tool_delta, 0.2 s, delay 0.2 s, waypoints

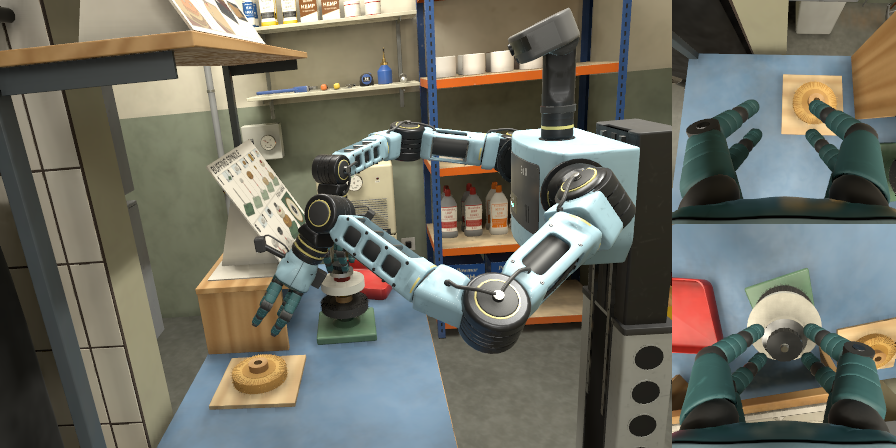R -30 435 1120, 0 100 0, -28 0 -96, 40, tips 19 -28 131, 19 28 131, -19 28 131, -19 -28 131. L -158 416 839, -57 82 3, 5 0 100, 51, tips 19 34 131, 19 -34 131, -19 -34 131, -19 34 131. Base. Camera 611, -3 29 96, 100 9 0

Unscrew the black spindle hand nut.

R500500500500500499477t500509500i500490500m500490500r500510500 L500500501499500501501t500500499i500500500m500500500r500500500 B501500500
